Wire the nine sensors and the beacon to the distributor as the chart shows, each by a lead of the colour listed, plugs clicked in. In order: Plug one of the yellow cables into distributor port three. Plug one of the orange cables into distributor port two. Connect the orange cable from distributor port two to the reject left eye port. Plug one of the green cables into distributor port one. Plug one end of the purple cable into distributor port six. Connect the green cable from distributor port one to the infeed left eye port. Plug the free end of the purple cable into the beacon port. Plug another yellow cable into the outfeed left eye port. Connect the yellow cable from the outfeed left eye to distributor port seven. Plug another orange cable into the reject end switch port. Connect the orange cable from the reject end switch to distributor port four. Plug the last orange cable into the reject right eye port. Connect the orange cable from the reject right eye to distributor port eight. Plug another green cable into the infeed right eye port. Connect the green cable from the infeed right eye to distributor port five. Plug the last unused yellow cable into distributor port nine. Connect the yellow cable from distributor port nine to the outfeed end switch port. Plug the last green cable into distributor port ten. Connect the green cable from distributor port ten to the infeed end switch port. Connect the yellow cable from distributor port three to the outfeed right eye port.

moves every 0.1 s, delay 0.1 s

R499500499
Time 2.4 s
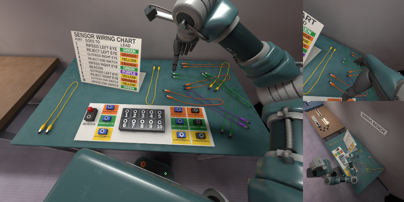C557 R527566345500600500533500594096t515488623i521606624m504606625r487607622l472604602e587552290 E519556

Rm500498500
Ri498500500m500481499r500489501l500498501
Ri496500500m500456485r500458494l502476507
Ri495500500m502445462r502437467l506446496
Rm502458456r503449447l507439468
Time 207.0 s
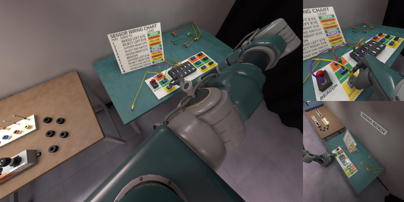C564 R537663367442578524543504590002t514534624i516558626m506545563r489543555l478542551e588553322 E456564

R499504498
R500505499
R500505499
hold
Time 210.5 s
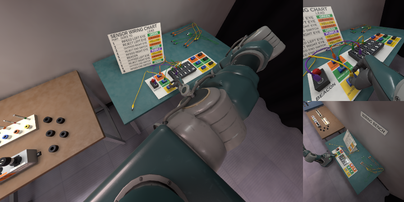C564 R538668367443577529546501589001t515535624i517558626m506545563r489543555l478542551e586558325 E456564

R499497499
R500496499
R500496498t505529488i506470485
R500496498t506531486i506469483
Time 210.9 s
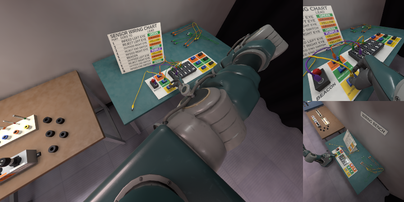C564 R538667366444578528546502589001t513535624i516557626m506545563r489543555l478542551e586557324 E456564

Rt506532485i506467482
Ri507467482
hold
hold
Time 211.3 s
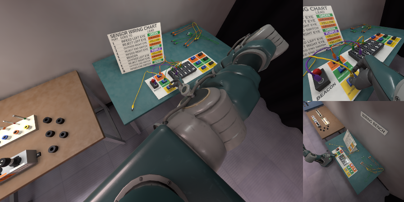C564 R537667366444578528546502589001t513535624i516557626m506545563r489543555l478542551e586557323 E456564

R500499499
R500500499t506525490i505475488
Rt502509497i502491497
R501499498t500499500i500501500
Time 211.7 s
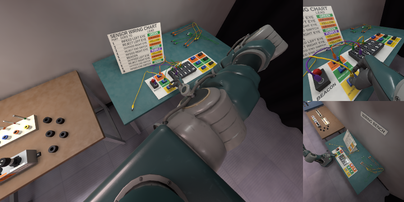C564 R537667366444578528546501589001t513535624i516557626m506545563r489543555l478542551e586557324 E456564

Rt500499500i500501500
Rt500498500i500501500
R500499499t500498500i500502500
Rt500495500i499506500m500500502r500499501l500499501
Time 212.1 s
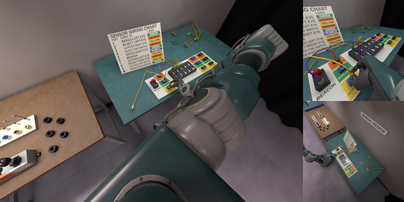C564 R538667366444578528546501589006t513532624i516560626m506545563r489543555l478542551e586557324 E456564

Rt501496500i499506499r500499502
Rt502498500i499504499m500499507r500498506l501498505
Rm500499504r500499504l501499503
R503493495499500501500m500499507r500498507l501499506
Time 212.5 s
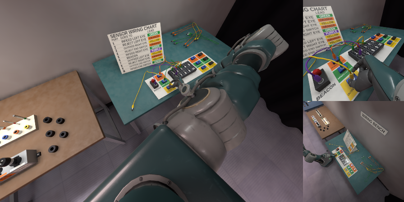C564 R538667366444578528546501589012t514528624i515566625m506544567r490541559l478540554e586557324 E456564

R510481489497500502500m500500505r500499505
R512472482492501505500m500500505l501499504
R508468476486502510500r500500502l500500502
R501470474482502513500
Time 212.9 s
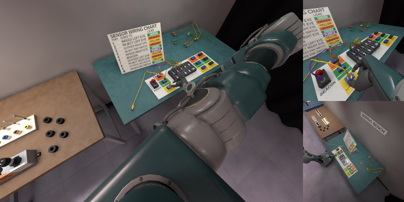C564 R541658361440577522547512588011t514528624i515566625m507543573r490540565l479539559e590548320 E456564

R494475475481501514500e513470477
R489481478481500515500
R486485480481500516500l501500500
R486489482482499515500
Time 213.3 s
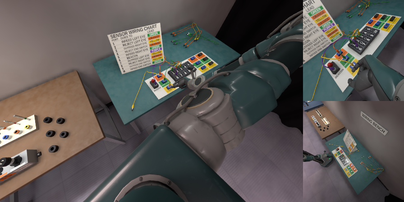C564 R538648350424565503542545579011t514528624i515566625m507543574r490540566l478539560e595535311 E456564

R487492485485499512500
R489495488488499509500
R487497489488498509500
R482498487484497510500
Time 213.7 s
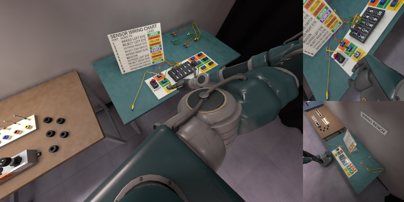C564 R533645344414550490532568566011t514528624i515566625m507543574r490540566l479539560e602537301 E456564

R478499486480496510500
R476500488478494508500
R475502491478493505500
R475505493477492501500
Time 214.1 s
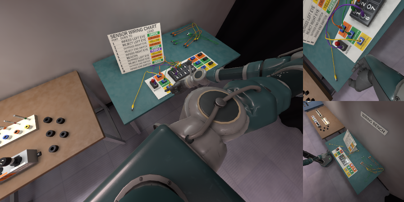C564 R523644338410532472517588544011t514528624i515566625m507543574r490540566l479539560e605549296 E456564

R476507493477491497500
R476508494479491494500
R475508495481492490500
R475509496482492486500
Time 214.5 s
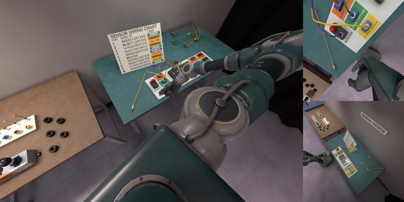C564 R514647334416524452519597515011t514528624i515566625m507543574r490540566l479539560e596552312 E456564

R475509497484491484500
R475509496487491482500
R474509496489492480500
R473508496492493479500
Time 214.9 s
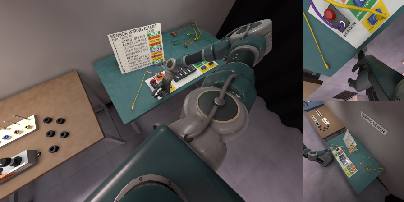C564 R504652332430530435542590497011t514528624i515566625m507543574r490540566l479539560e580556329 E456564

R473507496494494478500
R472506495497495477500
R470505494498496476500
R469505493500497476500
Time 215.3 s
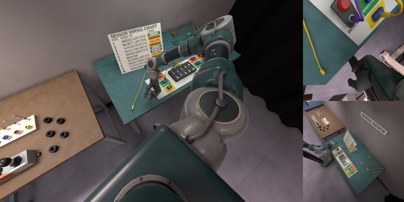C564 R493655331449546427571571495011t514528624i515566625m507543574r490540566l479539560e560559341 E456564

R469505493501498476500
R469504492501500476500
R468505492501502476500
R468506492501502476500
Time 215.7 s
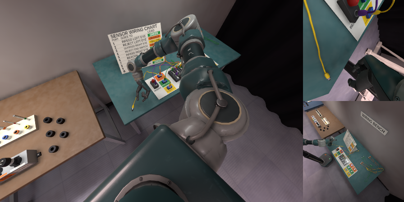C564 R480658328470561427591540496011t514528624i515566625m507543574r490540566l479539560e534561347 E456564

R469508492500503477500
R473511493500503480500
R479515494499503484500
R486518494499503489500
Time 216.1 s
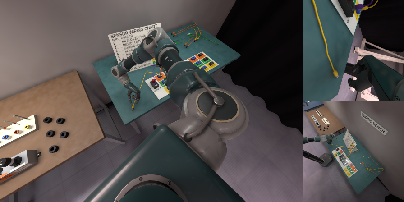C564 R469663326489568427599508492011t514528624i515566625m507543574r490540566l479539560e508569344 E456564

R492517495500502494500
R497509498
hold
hold
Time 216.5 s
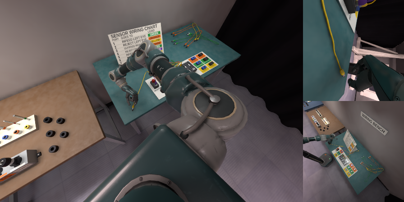C564 R466668325493568427599500490011t514528624i515566625m507543574r490540566l479539560e498577338 E456564

R500499498500500500500
hold
hold
R501513501500500497500
R501525502500500494500
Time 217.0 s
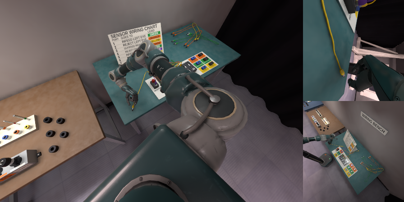C564 R466668325493568427599500490011t514528624i515566625m507543574r490540566l479539560e498577338 E456564

R500525499500500495500
R500518498500500498500
R502510498
hold
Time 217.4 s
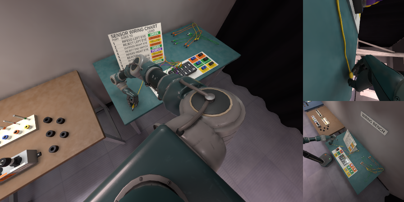C564 R466678326497568426599494490011t514528624i515566625m507543574r490540566l479539560e491589330 E456564

R501501498t504500501
Rt504504500i501497500
Rt504510498i501491498m500500498r500500498l500500498
Rt504516496i502485496m500500497r500500497
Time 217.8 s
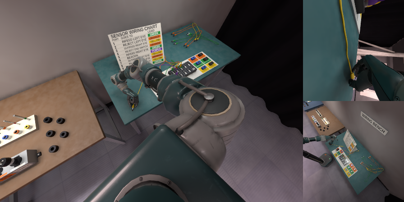C564 R466679327496568426599494490011t512529624i515566625m507543574r490540566l479539560e491590330 E456564

Rm500500497l501500497
Rt503507498i502491497m500500497r500500497
Rm500500497r500500497l501501497
Rt503507498m500500497
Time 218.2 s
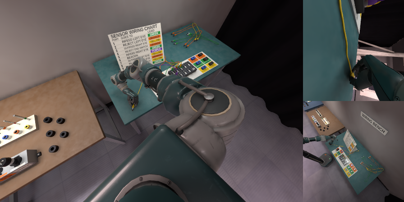C564 R466679326497568426599494490001t513536623i516561624m507544570r490540562l479539556e490590330 E456564

Rm500500497r500500497l500500498
Rt503510497i502488496m500500497r500501497l500500498
R500501499t503518493i503480492m500500497l500500498
R500499499t504520492i504478491m500500497r500501498l500501498
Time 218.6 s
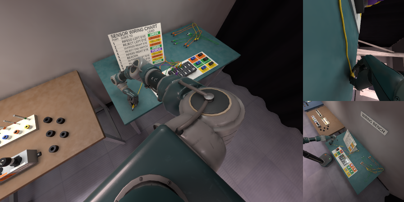C564 R466678326497568426599493490001t513536623i516561624m507544566r490540559l479540553e490590330 E456564

R501491499501500502500t504520492i504477491m500501498r500501498
R502480501501499505500t504520492m500501498l500501499
R507468504500497511500r500501499l500501499
R512462505499496518500t506520492i497481491r500501499
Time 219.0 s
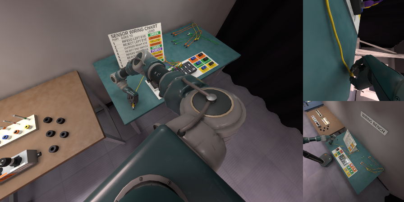C564 R467673327494568427600499491000t511537622i523557624m507545563r490541557l478541552e495584334 E456564

R515462507497496523500t508521492i497481491
R517466508494496526500t510521492r499501499e553470519
R518471510492497526500
R518475510490497525500i496479490
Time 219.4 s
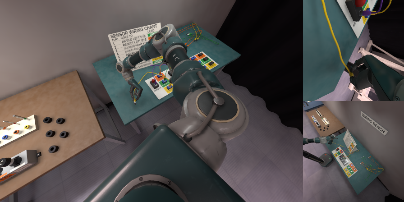C564 R472657330476558422594534496000t512538622i525557624m507545563r490542556l478542551e516568346 E456564

R519477511487497524500
R521479511486498524500t510519492i495478489
R523480511485500524500t510514495i498484493
R525481510485501523500t509507498i498493497l500500499
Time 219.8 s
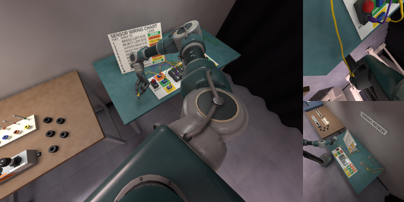C564 R480647335461530413576564489001t513536623i519559625m507545563r489543556l478542551e536565347 E456564

R527482509488503524500
R529482509492505525500t501509497i500494498r500501500
R533483509498507525500t498510497i501492498e540494489
R534485510504508525500
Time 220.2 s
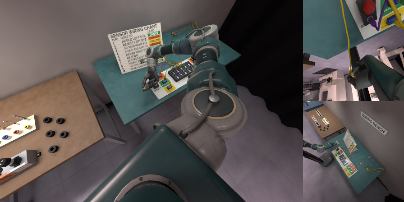C564 R492638340451500413547584474002t521535623i516560624m507545563r490543556l478542550e552566343 E456564

R534486510511509522500t497509497i501490497
R534488511517510518500t498510497i502488496l501500501
R533490512521510514500t498510497
R532492514523510510500t499513496i503485495
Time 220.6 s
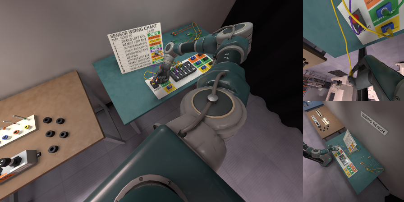C564 R506632346440499420515598488002t518536623i516560625m507545563r490543556l478542551e572560335 E456564

R531494515525510505500t499516495i503483494
R531495516526509502500t500518493i503481492
R531496517526508500500t500521491i503479491
R531498518526508497500t501523490i504477490
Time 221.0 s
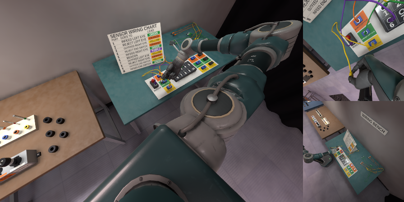C564 R519631354429523434509597524001t516536624i516559625m507545563r490543556l478542551e589552321 E456564

R531499520526508495500
R532499521527507494500e519491472
R532501523527506493500i500476489
R532502525526506492500
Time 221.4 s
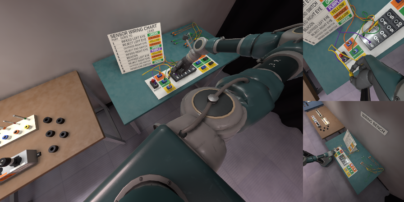C564 R533632364426551456519579558000t511538622i522559625m507545563r490543556l478542551e598546309 E456564

R533504527526506492500t509520492
R533506528526506492500
R534510529526507493500t510522491
R534513530526507493500
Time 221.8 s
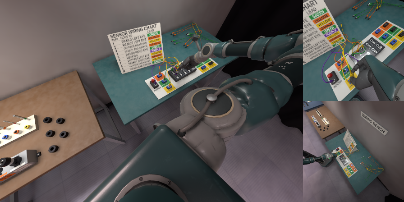C564 R548635378431571487533548581001t512536623i517559625m507545563r490543556l478542551e602542302 E456564

R529514526522506494500
R521514520517504496500
R518514518514504497500
R518517517514505497500
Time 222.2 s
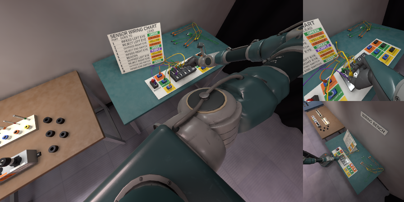C564 R561641390436575514541519589001t517536624i516559625m507545563r490543556l478542551e599540307 E456564

R518523517514504498500t501523490i504477490
R514525514511503499500
R507523508507502499500
R503517503
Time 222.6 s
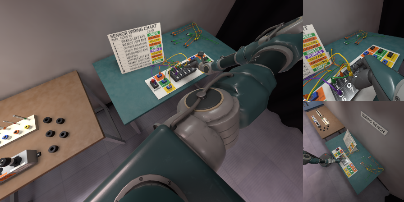C564 R568651398439573530546502589001t516536623i516559625m507545563r490543556l478542551e593547316 E456564

hold
Rt501520492i504480491
Rt500512496i502487496m500501500
Rt499509497i499490496
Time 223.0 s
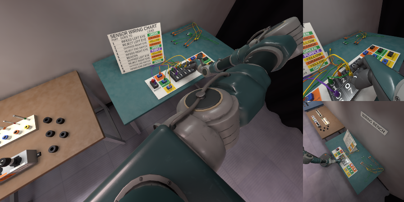C564 R569654398439573531546500589001t515536623i520559625m507545563r490543556l478542551e591550319 E456564

Rt502509497i497490496
hold
hold
hold
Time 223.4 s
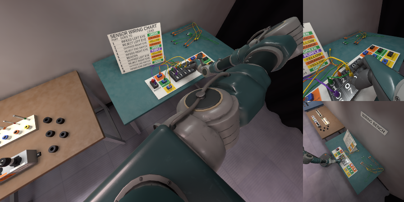C564 R569654399440573531546500589002t514535624i516559625m507545563r490543556l478542551e591550319 E456564

hold
R493500498501501500500
R487502497502502499500
R484503496502502499500
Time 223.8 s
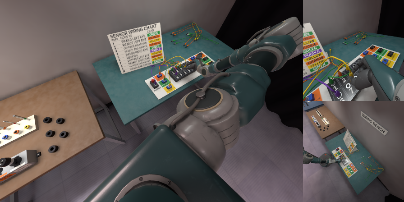C564 R568654398440573533547499588002t515535624i516559625m507545563r490543556l478542551e591550319 E456564

R485504496502502499500
R489507496
R493510497
R496510498
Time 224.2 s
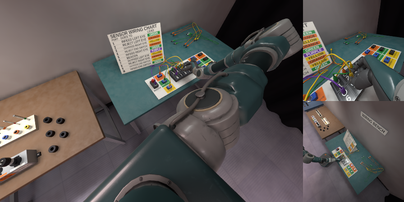C564 R563657398442573535549497587002t515535624i516559625m507545563r490543556l478542551e589552321 E456564

R498507499
R500503499
Rt500510497
hold
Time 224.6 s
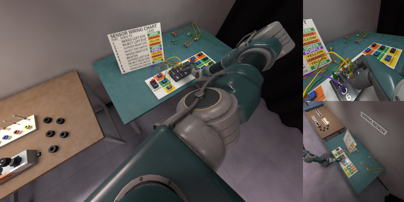C564 R562660397442573535549497587002t515535624i516559625m507545563r490543556l478542551e587554322 E456564

hold
R499499499
hold
hold
R499499499498498501500
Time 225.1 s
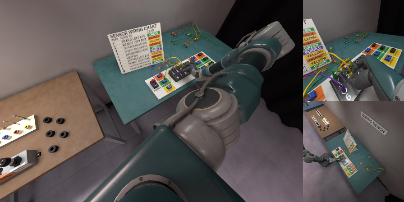C564 R562660398442573535549497587002t513535624i516559625m507545563r490543556l478542551e587554323 E456564

R500501500496496502500
R501502500497497501500
R500503498
R499504498
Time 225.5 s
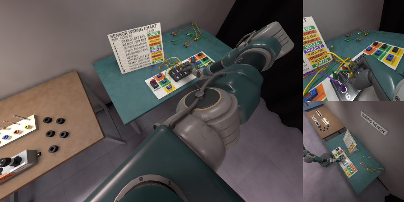C564 R562661398439573530546501589002t513535624i516559625m507545563r490543556l478542551e587555323 E456564

R499504498
R499503498
hold
R499500499t501512496
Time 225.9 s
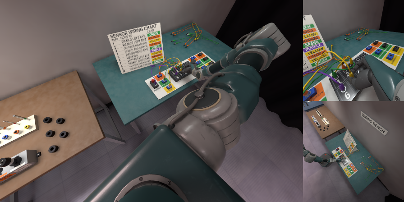C564 R562662398439573530546501589002t514535624i516559624m507545563r490543556l478542551e586556324 E456564

Rt501515495i502487496
Rt502517494i503485494
Rt502519493i503482493
Rt502521491i503479491
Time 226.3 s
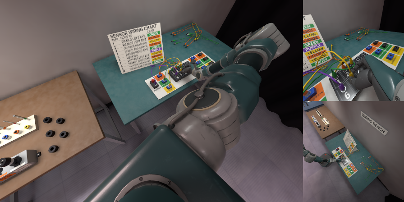C564 R562663398439573530546501589002t514535624i516559625m507545563r490543556l478542551e586556324 E456564

Rt501514495i501487495
Rt502517494i503484494
Rt502518493i503483493
R499500498t503522491i504479491
R499501498t503526489i505476489
